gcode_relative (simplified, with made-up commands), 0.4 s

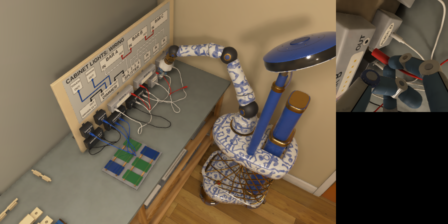R 685 27 160, 43 1 -91, -91 -1 -43, 12, tips 0 28 100, 7 -1 142, -7 0 142. Base. Camera -148 1131 1360, 38 -54 -76, -82 -57 0

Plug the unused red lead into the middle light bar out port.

G91 G1 X8.9 Y-2.2 Z-0.2 A-0.1 B3.1 C-0.5 S13.7
